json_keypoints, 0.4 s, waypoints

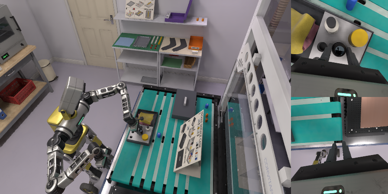R 426 -239 182, 26 0 -97, 17 -98 5, 18. L 520 154 49, 40 8 -91, 17 -98 0, 45. Base. Camera 848 -677 1370, -21 67 -71, 96 27 -4
{"right": {"points": [395.5, -238.5, 298.4, 423.0, -220.3, 181.5, 429.4, -257.6, 183.3]}, "left": {"points": [471.4, 145.1, 158.2, 525.4, 122.4, 48.6, 514.1, 186.0, 48.9]}, "base": [0.0, 0.0, 0.000]}

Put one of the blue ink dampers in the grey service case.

{"right": {"points": [395.4, -238.6, 298.5, 422.9, -220.4, 181.5, 429.3, -257.6, 183.4]}, "left": {"points": [471.2, 145.4, 167.7, 525.7, 117.7, 58.0, 513.1, 190.6, 58.3]}}
